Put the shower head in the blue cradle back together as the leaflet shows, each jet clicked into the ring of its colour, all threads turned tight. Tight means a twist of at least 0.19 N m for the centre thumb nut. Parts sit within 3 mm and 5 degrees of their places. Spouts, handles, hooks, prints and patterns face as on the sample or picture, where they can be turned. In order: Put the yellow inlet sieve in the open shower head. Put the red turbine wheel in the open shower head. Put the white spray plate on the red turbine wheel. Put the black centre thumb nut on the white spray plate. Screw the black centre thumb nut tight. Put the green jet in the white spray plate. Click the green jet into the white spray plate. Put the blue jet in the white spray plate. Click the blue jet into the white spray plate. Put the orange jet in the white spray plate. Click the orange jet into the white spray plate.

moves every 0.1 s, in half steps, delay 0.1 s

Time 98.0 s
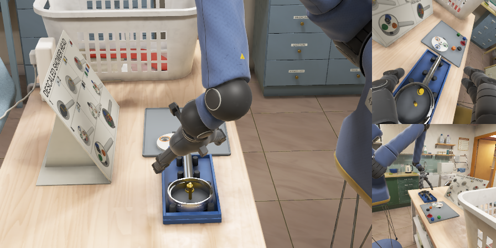C529 R499692558493574567585469543137t500419677i515579679m485578679e511537563

R489496518462498496500t500507500i500490499m500489499e493482664
R489498518462498494500t500506500i500489500m500488500e495494668
R491498514462498494500t500507500i500489500m500488500e499504668
R491498514462498496500t500507500i500488500m500487500
R491498514464498497500t500508500i500488500m500488500
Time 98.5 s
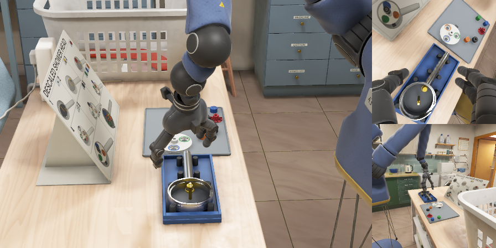C529 R496692562496592538582481554110t500430677i515563678m485562678e511532605

R493498516464498495500t500509500i500488500m500488499
R491498516464498495500t500509500i500488496m500488493e524534653
R491498514470498497500t500509500i500488491m500488488e521540631
R494498508478498497500t500509500i500488485m500487484e507560618
R498500504486500499500t500509500i500488486m500489489e499556586
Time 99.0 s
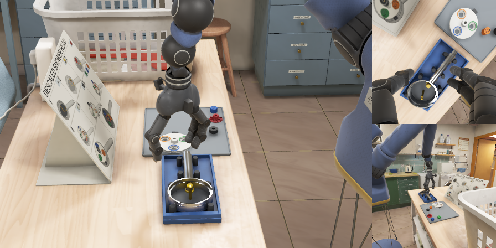C529 R493692566499600507581497559078t500442677i515544674m485541672e516540645

R500498502t500511493i500490491m500496494
Rt500512488i500496496m500497498
Rt500512484i500498498m500497499
Rt500512488i500498500
Rt500506498i500498499
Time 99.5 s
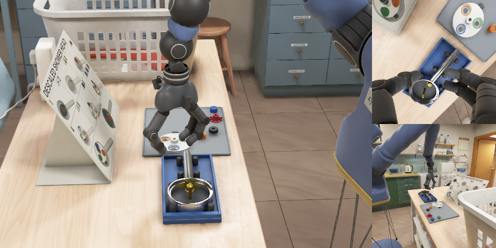C529 R493692566500600500581500559048t500460666i515531660m485531660e516546655

Rt500495505i500499500
Rt500498500
Rt500502496 B500500494
Rt500506495 B500500481
B500500466
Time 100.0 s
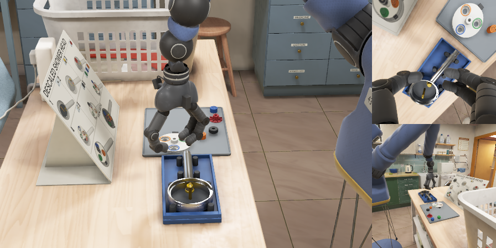C529 R493693567500600500581500558043t500464661i515530660m485529660e517546656

Rt500503499 B500500454
B500500443
B500500434
B500500429
B500500428
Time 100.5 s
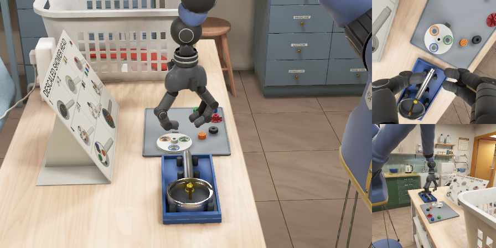C529 R499693595500600500591500543038t500469659i515530660m485529660e539546678

B500500429
B500500433
B500500441
B500500451
B500500463
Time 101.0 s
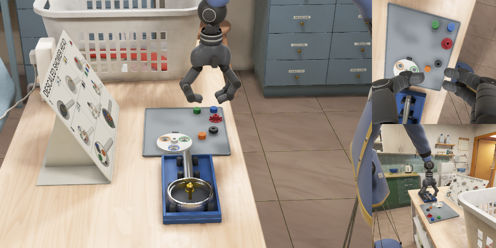C529 R517693629500600500598500518038t500469659i515530660m485529660e576546699

B500500478
hold
hold
R501506502e501520516 B500500500
R501516509e496540531
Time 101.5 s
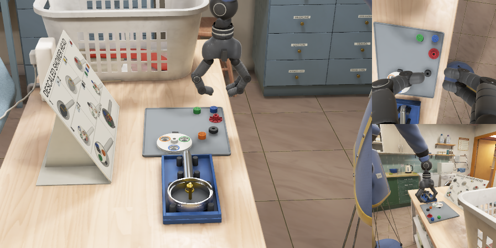C529 R523693638500600500599500511038t500469659i515530660m485529660e588546704

R500534519e491568550
R497548525e487596562
R496556528e491606565
R496550524e494602558
R499536517e498576542
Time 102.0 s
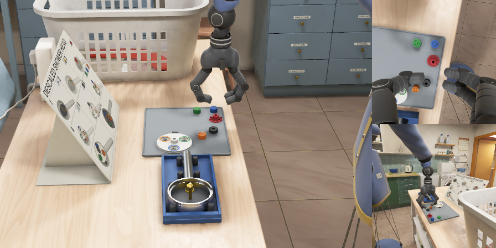C529 R523703644500600500599500511038t500469659i515530660m485529660e585565716

R499522510e501552528
R500512504e503536519
R500506500e502530515
hold
R502498499
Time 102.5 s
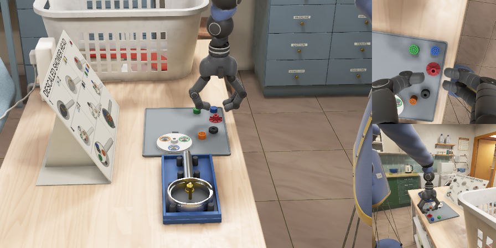C529 R522710647500600500599500511038t500469659i515530660m485529660e585579723

hold
hold
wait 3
R499502498500494500500e503516508
R498508497500486500500e499530513
R498516497500480500500e496542517
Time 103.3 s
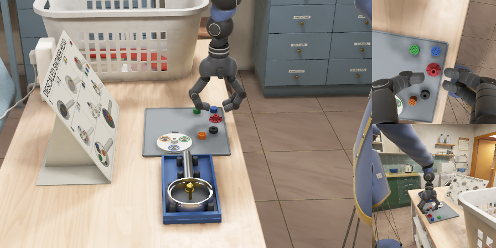C529 R522711647500600500599500514038t500469659i515530660m485529660e585580723

R497520499500478500500
R497522499500484500500
R501520497
R502518496
R501514497
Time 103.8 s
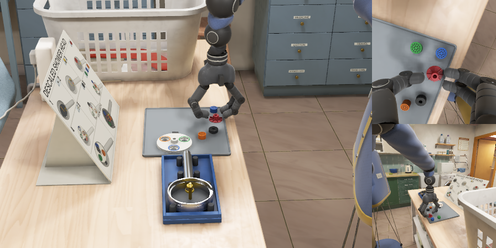C529 R521717647500600500596500527038t500469659i515530660m485529660e582587725

R501508497
hold
R502498499
hold
Rt500504500i500496500m500497501
Ri500495500m500496501
Rt500504500m500496500
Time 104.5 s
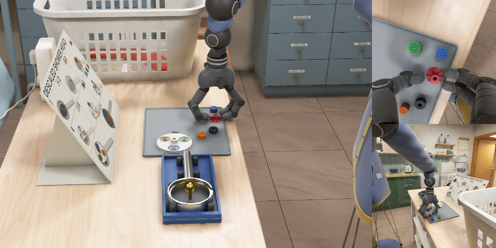C529 R521718647500600500596500527035t500471659i515528660m485528660e581588725

Rt500503500i500495500m500495500
Rt500503500i500495500m500495500
Rt500503500i500495500
Rt500499499i500499500m500501500
Rt500501498i500499499m500499499
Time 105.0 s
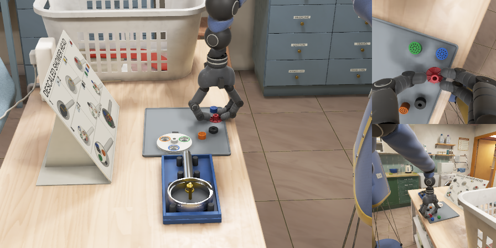C529 R521718647500600500596500527027t500474660i515523660m485523660e582588725

R501498497t500502498
R501488497t500504498i500498499m500497499
R502476496t500504499
R501458494i500497499
R500442488t500505499i500496499m500496499e516476499
R498426475500502500500t500505498m500495499e510460489
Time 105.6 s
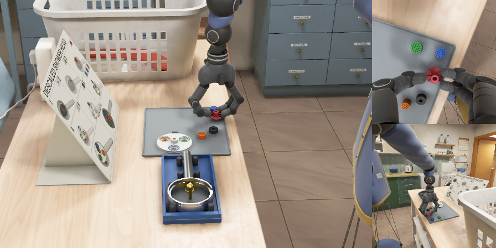C529 R521714647500600500596500527027t500474659i515523660m485523660e583586725

R497422457e496454479
R493440429e467460466
R489464408e441466452
R486484395499502498500e424474444
R490494393e421480438
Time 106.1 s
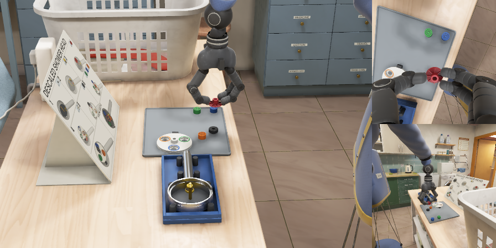C529 R519698633500600500597500526027t500474659i515523660m485523660e577574716

R490498393e422484436
R490498393e425486434
R490496393e426490431
R490496393498502501500e429492429
R490498393e433494427
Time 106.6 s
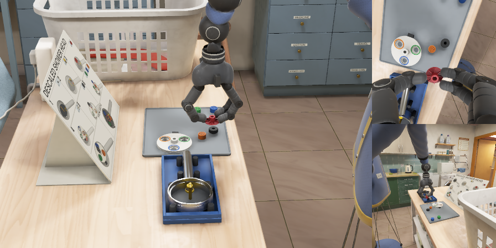C529 R516697604500600500597499525027t500474659i515523660m485523660e554568696

R490498393e435498423
R490498393e438500421
R490496393e443500420
R490496393498502501500e448500417
R491496395e451502415
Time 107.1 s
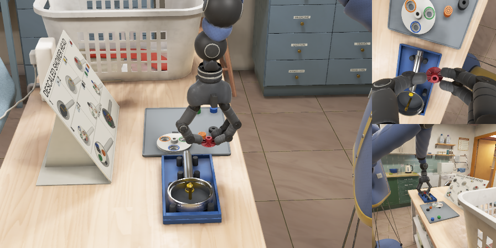C529 R512697576500600500597500524027t500474659i515523660m485523660e535565671

R489496396e454504416
R489498400e458506418
R491498414e468506430
R494498430498502501500e478506446
R496498453
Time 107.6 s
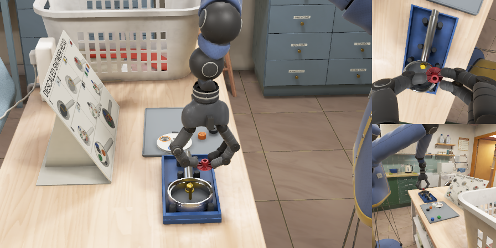C529 R509697549500600500597500523027t500474659i515523660m485523660e524565647

R500496469
R500498481
R500498486
hold
R501498494
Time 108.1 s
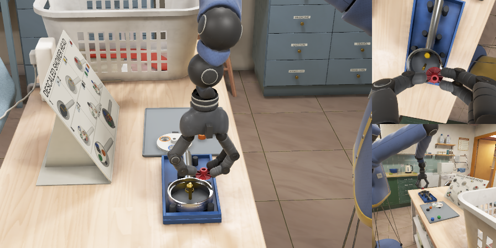C529 R509697541500600500597500522027t500474659i515523660m485523660e521565640

hold
hold
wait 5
R502500499
hold
hold
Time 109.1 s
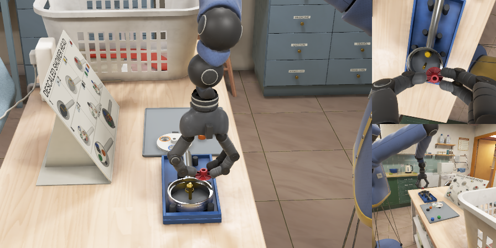C529 R509697541500600499597500522027t500474659i515523660m485523660e521565640

hold
R493500500
R483504499
R473510498
R468514499502500499500
R473512498m500495497
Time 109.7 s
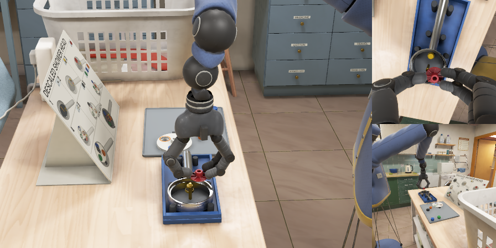C529 R505698541500600499597500522027t500474659i515523660m485523660e520567640

R486510497
R496506498
R502500499
hold
hold
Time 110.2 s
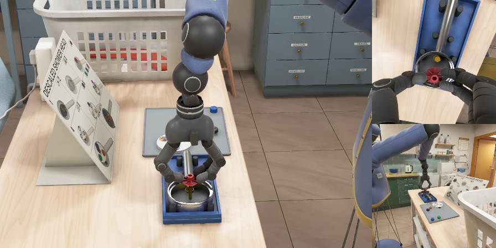C529 R501701541501600500598499522027t500474659i515523660m485523660e519569639

hold
R501502497
R501506497
R502508499
R503508498
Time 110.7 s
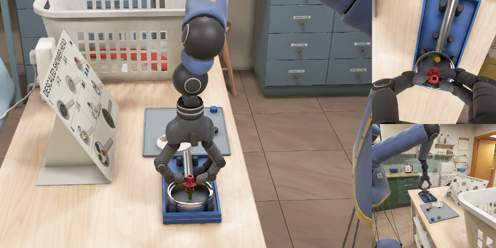C529 R501702541500600500598500522027t500474659i515523660m485523660e518570639

R502508496
R501510497
R501510497e496504498
R502508499
R502508499
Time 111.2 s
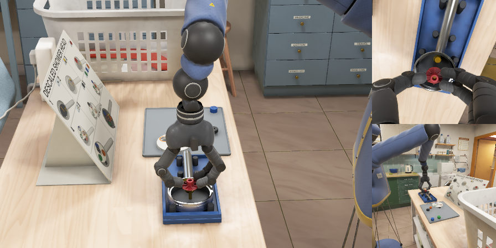C529 R501705541500600500597500522027t500473659i515523660m485523659e517571638

R502510499
R502508499
R502508499
R502508499
R501508497
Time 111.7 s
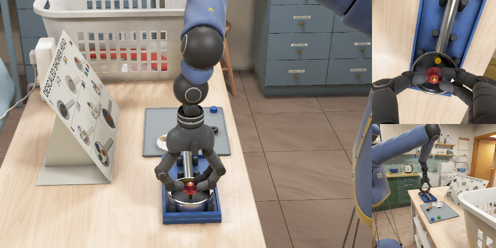C529 R501708541500600500597500522027t500473659i515523660m485523659e517572637

R499508498
R499506498
R502504499
R502496499
hold
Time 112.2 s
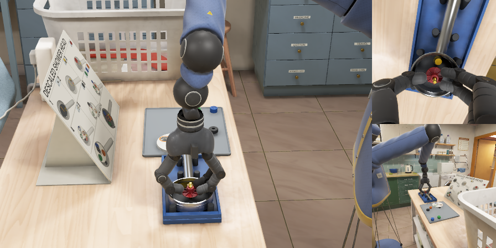C529 R501710541500600500598500522027t500473659i515523660m485523660e516574637

hold
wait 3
Rt500503499i500497499m500497499
Rt500501500i500499500m500499500
R501494497t500499500i500501500m500501500
R501486497
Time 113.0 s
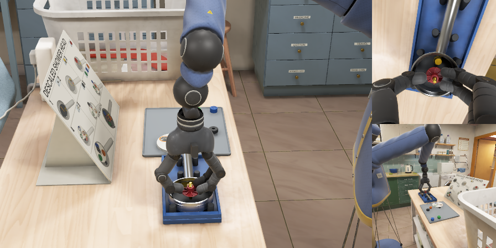C529 R501709541500600500598500522027t500473659i515523660m485523660e516574637

R502474499
R501460502i500501500m500501500
R500454514500504500500t500501500i500501500
R498458539500508500500
R494468565500514500500e530482564
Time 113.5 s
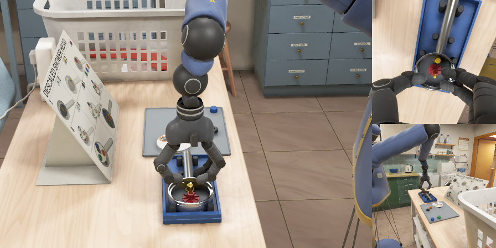C529 R501701543500600500598500521029t500473659i515524660m485524660e519569640

R491480586500518500500
R491492598500518500500
R490498601502518499500
R488498602502518499500e540506583
R489498599502518499500e544502578
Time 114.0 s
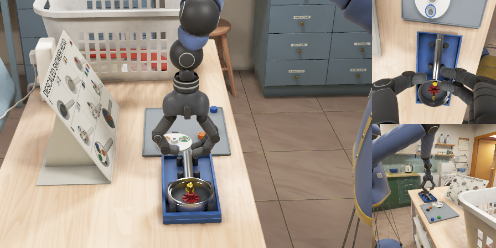C529 R498697567500600499600500506028t500474659i515524660m485524660e528568662

R490498601503518501500
R489496599501518502500
R489500599501518502500
R490506596502518499500e544516567
R492514585502518499500e537516555
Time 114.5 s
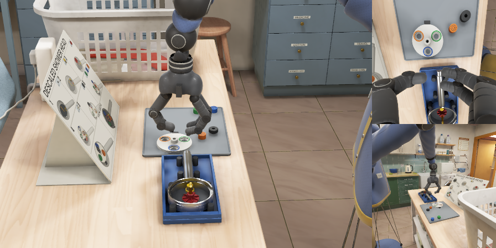C529 R495697594500600499599500489028t500474659i515524660m485524660e542570684

R494520565503514501500e525520543
R495524545503508501500e515522531
R498520527503506501500e507520519
R500514514e503514512
R500508507500502500500e501510509
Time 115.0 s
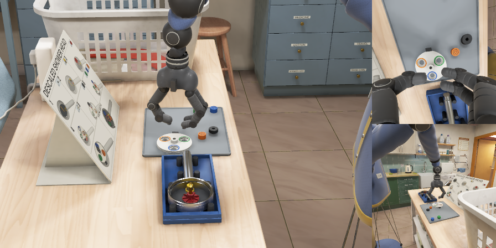C529 R493703611500600500597500478028t500474659i515524660m485524660e548575695

R501504502500502500500
hold
hold
hold
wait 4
R498504497
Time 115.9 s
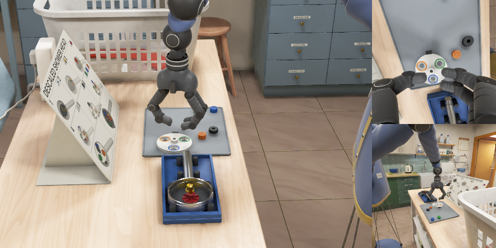C529 R493705613500600500597500476028t500474659i515524660m485524660e548575695

R497510495
R494522494
R490528495
R491530496
R495528496
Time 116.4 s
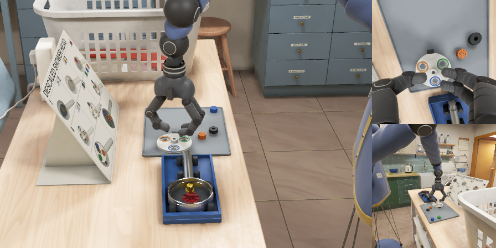C529 R490710612500600500597500476028t500474659i515524660m485524660e545579695

R500522496
R501514497
hold
hold
hold
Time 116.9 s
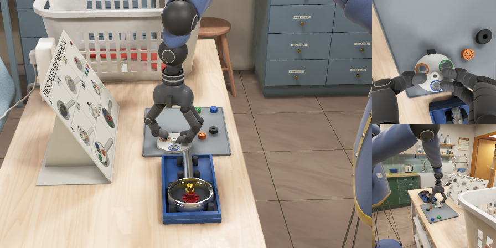C529 R490715612500600500597500476028t500474659i515524660m485524660e543582694

R501500497
R501502497
R503504498
R503506498
R501506497
R501506497e498506501
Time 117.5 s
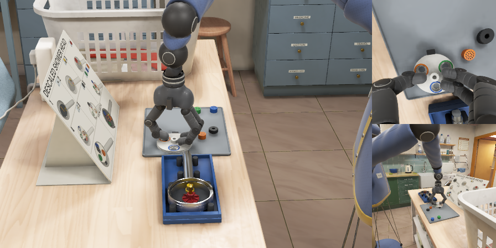C529 R490717612500600500597500476028t500474659i515524660m485524660e543583694

R501506497e499506503
R501498497
R502496499
hold
hold
hold
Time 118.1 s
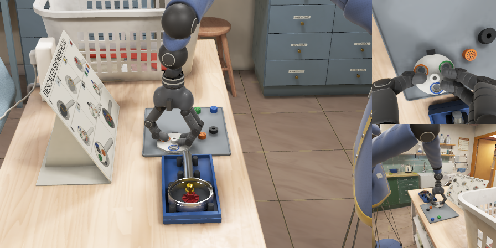C529 R490717612500600500597500476028t500474659i515524660m485524660e542584694

hold
hold
R501496497
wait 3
Rt500505500i500495500m500495500
hold
Rt500505500i500495500
Rt500504500i500495500m500495500
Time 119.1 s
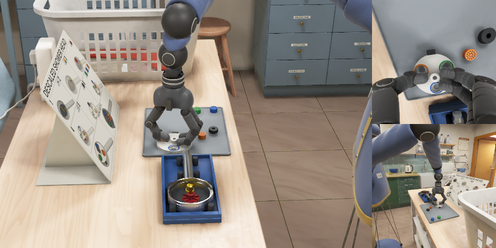C529 R490717612500600500597500476020t500478659i515520660m485520660e542583694

Ri500495500m500495500
Rt500503500i500495500
Rt500504500i500495500m500495501
Rt500499500i500495500m500495501
Ri500500499m500495500
